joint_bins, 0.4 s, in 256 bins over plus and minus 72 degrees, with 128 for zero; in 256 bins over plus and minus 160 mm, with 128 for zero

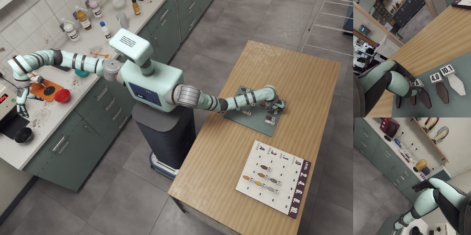R joints 101 88 -55 95 133 -115 71, 439 -345 1429, 0 0 -100, 100 0 0, 81, tips 13 -10 103, 18 89 104, 3 90 105. L joints -27 21 123 71 45 -85 9, -343 668 927, 2 -5 -100, 36 -93 5, 6, tips 13 -25 104, 13 -51 105, 5 -37 57. Torso joints 374. Base. Camera 553 593 2213, -39 -33 -86, -48 87 -12

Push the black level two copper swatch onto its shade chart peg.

128 128 128 128 128 129 128 255 128 128 128 128 128 128 128 128 128 143 124 124 157 130 106 140 0 128 128 128 128 128 128 128 128 126 129 128 128 128
